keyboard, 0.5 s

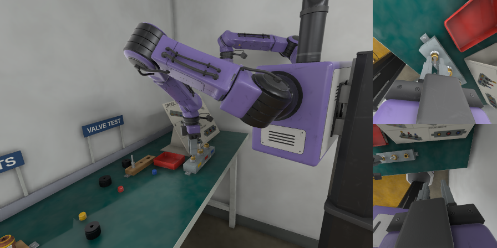R 208 71 993, 0 100 0, 41 0 91, 31. L 11 332 740, 0 100 0, -23 0 97, 18. Base. Camera 419, -1 27 96, 100 5 0

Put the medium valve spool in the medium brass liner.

L> a64 r34 s1 z5
